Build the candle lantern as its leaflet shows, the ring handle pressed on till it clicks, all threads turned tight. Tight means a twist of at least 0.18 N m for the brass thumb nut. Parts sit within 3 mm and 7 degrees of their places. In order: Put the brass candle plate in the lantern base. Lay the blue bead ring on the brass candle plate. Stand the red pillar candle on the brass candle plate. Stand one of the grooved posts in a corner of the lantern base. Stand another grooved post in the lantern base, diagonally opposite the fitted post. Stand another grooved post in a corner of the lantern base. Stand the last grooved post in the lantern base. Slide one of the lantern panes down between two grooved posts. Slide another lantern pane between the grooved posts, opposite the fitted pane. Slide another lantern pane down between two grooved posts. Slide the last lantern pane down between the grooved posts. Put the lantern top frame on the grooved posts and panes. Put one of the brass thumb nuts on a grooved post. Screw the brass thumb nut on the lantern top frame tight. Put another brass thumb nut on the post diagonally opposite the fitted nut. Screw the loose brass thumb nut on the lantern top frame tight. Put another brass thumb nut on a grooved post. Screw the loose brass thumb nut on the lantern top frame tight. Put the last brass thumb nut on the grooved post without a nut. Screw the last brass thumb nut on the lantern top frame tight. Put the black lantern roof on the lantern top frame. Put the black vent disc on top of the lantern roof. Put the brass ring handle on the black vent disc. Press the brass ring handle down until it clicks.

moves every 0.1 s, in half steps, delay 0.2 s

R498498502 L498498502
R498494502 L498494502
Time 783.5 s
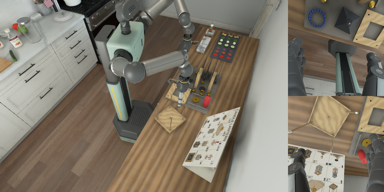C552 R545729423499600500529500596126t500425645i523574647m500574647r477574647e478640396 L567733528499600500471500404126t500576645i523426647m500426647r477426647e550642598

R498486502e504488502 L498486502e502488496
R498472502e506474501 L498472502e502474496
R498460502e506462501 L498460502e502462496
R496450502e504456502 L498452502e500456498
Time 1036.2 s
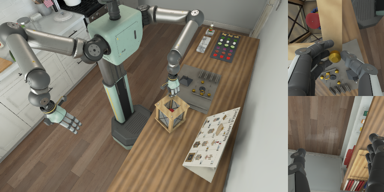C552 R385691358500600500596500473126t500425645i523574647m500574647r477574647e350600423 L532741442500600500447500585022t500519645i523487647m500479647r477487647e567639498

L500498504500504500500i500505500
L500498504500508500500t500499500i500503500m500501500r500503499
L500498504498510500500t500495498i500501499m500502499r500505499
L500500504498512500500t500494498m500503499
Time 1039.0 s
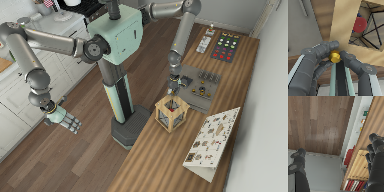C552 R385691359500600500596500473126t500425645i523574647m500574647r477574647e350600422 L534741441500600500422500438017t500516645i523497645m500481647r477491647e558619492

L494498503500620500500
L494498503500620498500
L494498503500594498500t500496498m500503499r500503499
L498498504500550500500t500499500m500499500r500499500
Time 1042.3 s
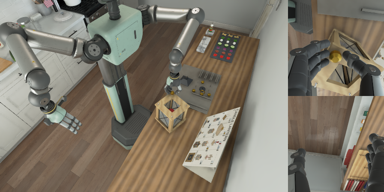C552 R385691358500600500596500473126t500425645i523574647m500574647r477574647e350600423 L534741444500600500593500464027t500523645i523479646m500479647r477479646e569638501

L492498501498382500500e497504494
L492498499498380500500e495496491
L492500499500380500500e495498489
L494498497498378502500t500497500i500502500m500503500r500501501e495498491
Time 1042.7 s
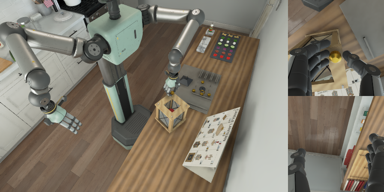C552 R385691358500600500596500473126t500425645i523574647m500574647r477574647e349599422 L533741444500600500587500549027t500523645i523479646m500479647r477479646e569639501

L496498496498378502500t500494500i500504500m500505500r500504501e495500491
L498498496498380500500i500504500m500505500e493494489
L498500496498380500500t500494500i500504500m500505500r500506500e495502491
L500498496498394502500t500494500i500504501m500500499r500506500
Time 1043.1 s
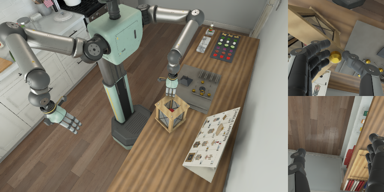C552 R385691358500600500596500473126t500425645i523574647m500574647r477574647e349599422 L532741443500600500516500599023t500521645i523481646m500481647r477479647e568639499

L502498500500438502500t500500499i500504501m500499500r500506500
Lt500500499i500505500r500506499
Li500506499r500501499
Li500506499
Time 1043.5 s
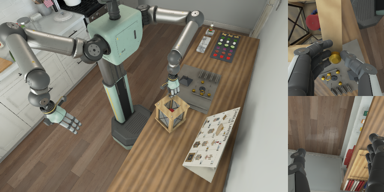C552 R385691358500600500596500473126t500425645i523574647m500574647r477574647e350600423 L532741441500600500448500586018t500518646i523485647m500482647r477485647e568640499

Li500506500
L498498504500506500500i500505500
L500498504500510500500i500505500
L500500504500512500500t500496499i500500499m500503499r500502500
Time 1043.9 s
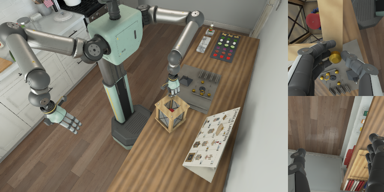C552 R385691358500600500596500473126t500425645i523574647m500574647r477574647e350600423 L532741442500600500448500585020t500519645i523492647m500481647r477486647e568640499

L500500504500524500500t500492498i500501499m500505499r500504499
L499498508500564498500t500492497m500506498e494480495
L501498510500600498500i500501499r500504499e496476498
L503498510500614500500t500493497i500502499m500506498e496476500
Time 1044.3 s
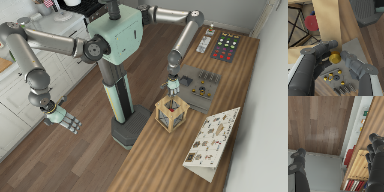C552 R385691358500600500596500473126t500425645i523574647m500574647r477574647e350600423 L532741442500600500464500593017t500517645i523495646m500482647r477487646e567638498

L505498509500616500500t500492497r500505498e494472499
L505498509500616500500t500491497i500502499m500507498e492472497
L507498507500620500500t500490496r500505498e492472497
L508498505502618500500e490472495
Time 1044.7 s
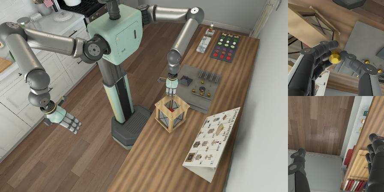C552 R385691359500600500596500473126t500425645i523574647m500574647r477574647e350600422 L532741443500600500535500594016t500517644i523496645m500482647r477488646e567634498

L508498503500618498500e489474493
L508498501500618498500t500491497e489474493
L508498499500618500500e487476491
L508496497502616500500e483472488
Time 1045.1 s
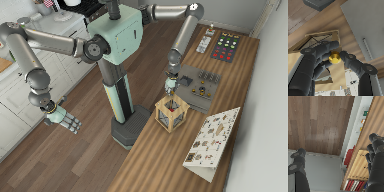C552 R385691359500600500596500473126t500425645i523574647m500574647r477574647e350600422 L533741445500600500595500532016t500516644i523497644m500482647r477488646e565628498

L507498495500616498500e481472486
L505498494500616498500
L503496494500616500500
L501498492500620500500e476472481
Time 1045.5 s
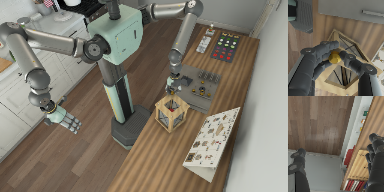C552 R385691358500600500596500473126t500425645i523574647m500574647r477574647e350600422 L535741444500600500580500440016t500516644i523497644m500482647r477488646e561621496

L499498492500618500500e480480484
L497498494500616498500e495502491
L497498494500616498500e502512496
L494498495500618500500e506514499
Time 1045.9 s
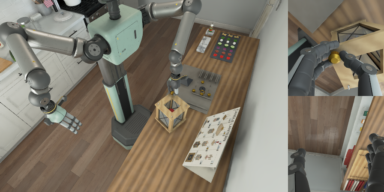C552 R385691358500600500596500473126t500425645i523574647m500574647r477574647e350600422 L536741442500600500515500401016t500515644i523497644m500482647r477487646e558618493

L492498497500618500500
L492498497500618500500e499504494
L492498499500618500500e495500493
L492498501500616500500e496500496
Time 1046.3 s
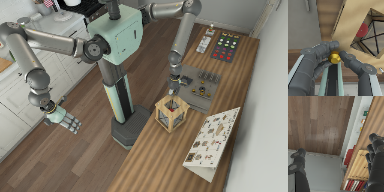C552 R385691358500600500596500473126t500425645i523574647m500574647r477574647e350600422 L535741441500600500434500425016t500515644i523497644m500482647r477487646e558619492

L492498503500618498500e493496493
L493498505500620498500
L493498505500606500500t500495498m500506498r500504499
L498498504500564500500t500499500m500501500r500501500
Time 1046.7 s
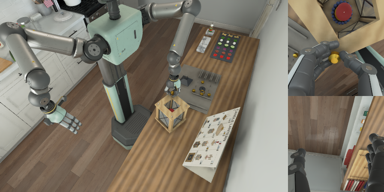C552 R385691358500600500596500473126t500425645i523574647m500574647r477574647e350600422 L533741440500600500400500502016t500515645i523497644m500482647r477487646e557619491

L500498502500526500500t500501500i500499500m500499500r500499500
L500498502
Li500498500m500498500r500498500
Lt500500499i500498500r500498500
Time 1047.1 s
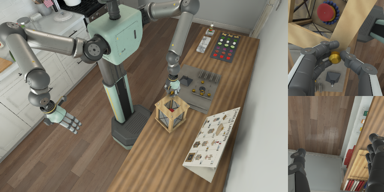C552 R385691359500600500596500473126t500425645i523574647m500574647r477574647e350600422 L532741441500600500414501552018t500517645i523497644m500482647r477487647e555616490

Lt500503499i500496500m500496500r500495500
Lt500506500i500490502m500495500r500492500
Lt500507500i500486502m500497500r500492500
Lt500504500i500487502m500500499r500496500
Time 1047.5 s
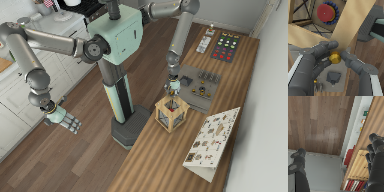C552 R385691358500600500596500473126t500425645i523574647m500574647r477574647e350600422 L532741441500600500415500552022t500519644i523494644m500479647r477484646e555616490

Lt500501500r500499500
L500500504500496500500t500499500m500502500r500501500
L500500504500488500500i500498500
L504498502500450500500
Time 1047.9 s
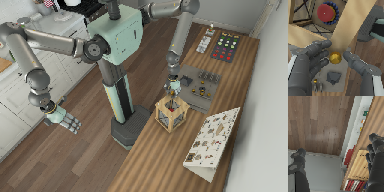C552 R385691358500600500596500473126t500425645i523574647m500574647r477574647e350600423 L532741441500600500414500552028t500524645i523481647m500478646r477478647e555616490

L506498501500408500500
L508498501498386502500
L508498503498382502500
L508500505498380500500e517526510
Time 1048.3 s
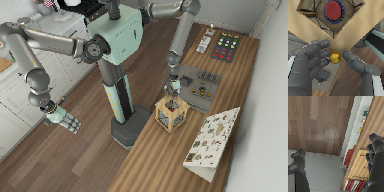C552 R385691358500600500596500473126t500425645i523574647m500574647r477574647e350600423 L533741440500600500402500518026t500523645i523479647m500479647r477479646e557619491

L507500507500378500500
L507498507500380500500
L505498509498378500500
L505498511498380500500
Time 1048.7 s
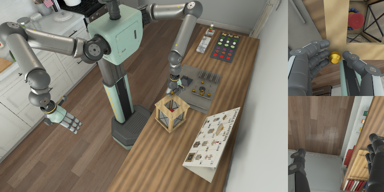C552 R385691358500600500596500473126t500425645i523574647m500574647r477574647e350600423 L535741441500600500432500427026t500523645i523479647m500479647r477479646e563626495

L503500512498382502500e513524511
L501500512500382500500
L497498512500382500500
L495500510498380500500
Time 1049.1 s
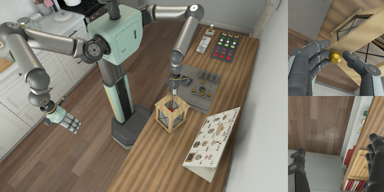C552 R385691358500600500596500473126t500425645i523574647m500574647r477574647e350600423 L536741442500600500503500400026t500523645i523479647m500479647r477479646e566631498

L495500510498380500500e509526509
L493498509498380502500e505520507
L493498507500380502500
L493498505500380500500e502518498
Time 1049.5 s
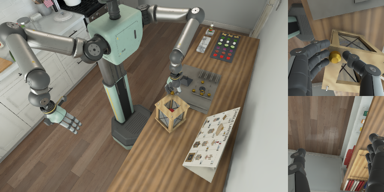C552 R385691358500600500596500473126t500425645i523574647m500574647r477574647e350600423 L535741444501600500585499448026t500523645i523479647m500479647r477479646e569638501

L491500505500378500500e499504494
L492500501498380500500e497500494
L492500499498380500500e495492491
L492498499498380500500e495496491
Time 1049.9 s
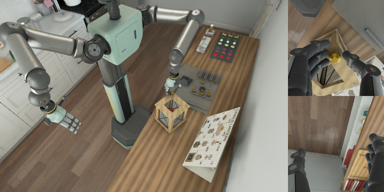C552 R385691358500600500596500473126t500425645i523574647m500574647r477574647e350600422 L534741444500600500597500523026t500523645i523479647m500479647r477479646e569640501

L494496497498382502500t500499500i500501500m500502500r500501500e495494491
L494500497498382502500t500496500i500505500m500506500r500505500e495496491
L498498496498380500500
L498500498500382500500t500496500i500505500m500506500r500505500e499508494
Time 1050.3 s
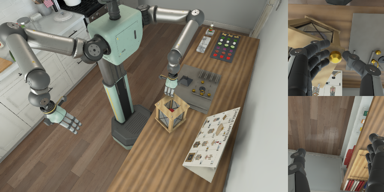C552 R385691358500600500596500473126t500425645i523574647m500574647r477574647e350600423 L532741443500600500544500590026t500523645i523479647m500479647r477479646e568639500

L500498496500386502500t500496500i500505500m500501499r500505500e497498494
L502498498500424500500t500496500i500505500m500500499r500505500
Lt500501500i500505500r500505500
L502498504498494500500i500505500r500505500
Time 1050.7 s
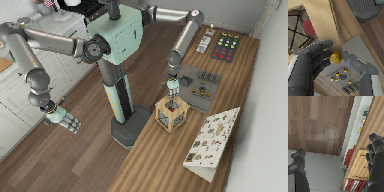C552 R385691358500600500596500473126t500425645i523574647m500574647r477574647e350600423 L532741442500600500452500588018t500519645i523486647m500483647r477485647e567639498

Li500505500r500500499
Li500505500r500499500
L498500504500502500500i500505500
L498500504500506500500t500497499i500501499m500502499r500502499
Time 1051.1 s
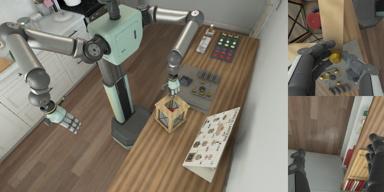C552 R385691358500600500596500473126t500425645i523574647m500574647r477574647e350600423 L532741441500600500447500585020t500520645i523490647m500482647r477488647e567639499

L500498504500510500500t500495499i500500499m500503499r500504499
L500498504500512500500
L500498504500516500500t500495498i500500499m500504499r500504499
L499498506500550500500t500494498i500501499
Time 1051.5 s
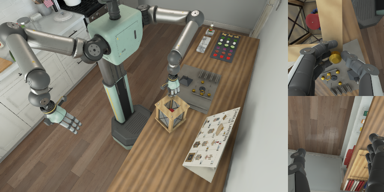C552 R385691358500600500596500473126t500425645i523574647m500574647r477574647e350600423 L532741442500600500450500587019t500519645i523494646m500482646r477488646e567639498

L499498510500592500500m500505499r500504499e494474497
L501498512500614500500t500494498i500501500e490466495
L503498510500616498500t500494498i500501500
L505498511502618498500t500493497i500502499m500506498r500505498
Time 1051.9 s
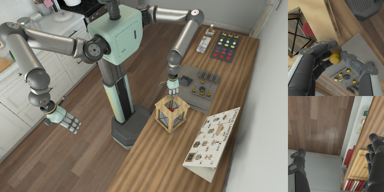C552 R385691358500600500596500473126t500425645i523574647m500574647r477574647e350600423 L532741443500600500497500600017t500517644i523494645m500482647r477489646e566635498

L505498509502620500500t500492497
L507498507502618500500i500502499m500507498e490472495
L508498505500618500500t500492497r500505498e488468495
L508498503500616500500i500501500e487470493
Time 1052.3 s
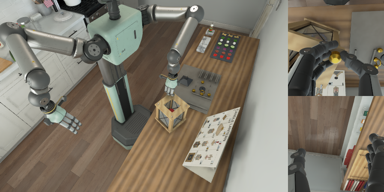C552 R385691358500600500596500473126t500425645i523574647m500574647r477574647e350600422 L533742444500600500575500566017t500517644i523496644m500483646r477490646e565630498

L508498503500618498500e487470493
L508498501500618498500e483472488
L508498499502618498500e481472486
L506498497502620500500e481474486
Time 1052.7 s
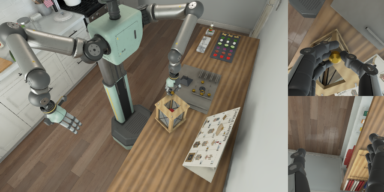C552 R385691359500600500596500473126t500425645i523574647m500574647r477574647e350600422 L534742444500600500600500496016t500517644i523497644m500483646r477490646e563625497

L504498496500618500500
L505498494500620498500
L503498494500618498500e485488486
L501498494500618500500e502510496
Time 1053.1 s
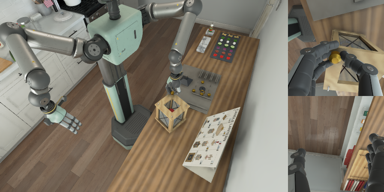C552 R385691358500600500596500473126t500425645i523574647m500574647r477574647e350600422 L535742443500600500552500415016t500517644i523497644m500483647r477489646e558618494

L499498494500618500500e504512498
L496498496500618500500e500510496
L494498495500618498500e499506494
L494498497500620498500e499504494
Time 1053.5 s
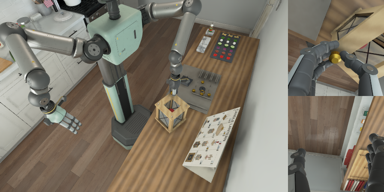C552 R385691358500600500596500473126t500425645i523574647m500574647r477574647e349600422 L536742442500600500479500402016t500516644i523497644m500482647r477489646e559619493

L494498499500620500500e496498496
L492498501500620500500e495502493
L492498501500616500500
L494498503500616500500
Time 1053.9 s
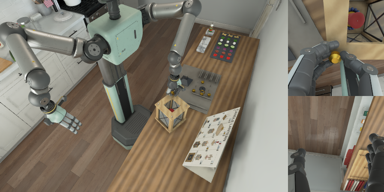C552 R385691358500600500596500473126t500425645i523574647m500574647r477574647e350600422 L534742441500600500411500455016t500517644i523497644m500483647r477489646e558620492

L493498505500614500500t500494498m500506498
L495498506500578500500t500497499m500502499r500502499
L498498504500536500500t500500499m500499500r500499500
Lt500501500i500499500
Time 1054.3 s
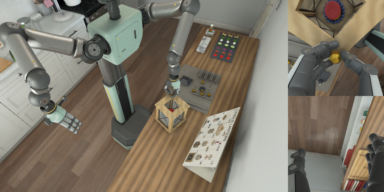C552 R385691359500600500596500473126t500425645i523574647m500574647r477574647e350600422 L533742441500600500407500538016t500517644i523497644m500483647r477490646e555616490

L500498502500502500500i500498500m500499500r500499500
Lt500501500m500499500r500498500
Lt500502500i500496500m500497500r500496500
Lt500506500i500492501m500495500r500491500
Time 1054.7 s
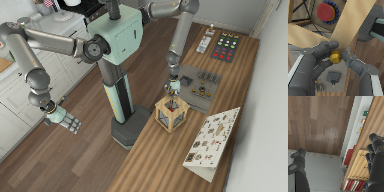C552 R385691358500600500596500473126t500425645i523574647m500574647r477574647e350600422 L533742441500600500415500552019t500519644i523496644m500482647r477489646e554615490

Lt500507500i500487502m500497500r500489500
Lt500504500i500487502m500499500r500492500
Lt500501500m500501500r500497500
L500500504500498500500t500498500i500495501
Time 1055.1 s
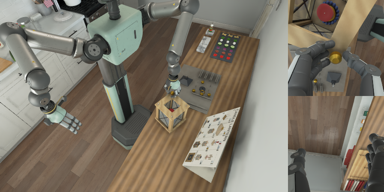C552 R385691358500600500596500473126t500425645i523574647m500574647r477574647e350600422 L532742441500600500415500552029t500524645i523485646m500478647r477479646e554615490

L500500504500494500500
L502498502500464500500
L506498501498422500500i500499500
L508500503498396500500e519522510
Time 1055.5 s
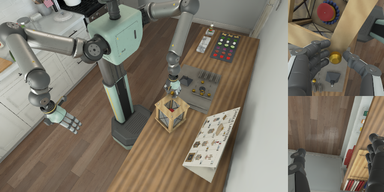C552 R385691358500600500596500473126t500425645i523574647m500574647r477574647e350600423 L532742441500600500412500548027t500523645i523480647m500479647r477478646e554615490

L508500503498388500500
L508498503500388500500
L506498505500390502500
L505498507498386500500
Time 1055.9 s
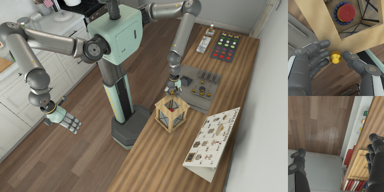C552 R385691358500600500596500473126t500425645i523574647m500574647r477574647e349600422 L534742440500600500403500474026t500523645i523479647m500479647r477478646e558620492

L505498509498388500500e517524514
L505500511498386500500e515526512
L505498511498388500500e515528512
L501498512500388502500e515524514
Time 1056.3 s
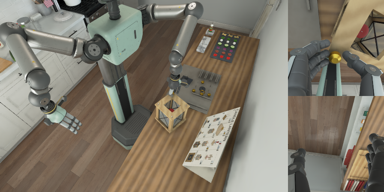C552 R385691358500600500596500473126t500425645i523574647m500574647r477574647e349600422 L536742441500600500454500411026t500523645i523479647m500479647r477478646e563626495

L499498512500388502500
L497500510500388500500
L497500510498386500500
L497500510498388500500e509520509
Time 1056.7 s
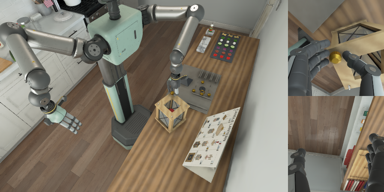C552 R385691358500600500596500473126t500425645i523574647m500574647r477574647e350600423 L536741443500600500536500407026t500523645i523479647m500479647r477478646e566631499

L495498510500386500500
L493498507500388500500
L491500505498386500500
L492498503498388500500e498502496
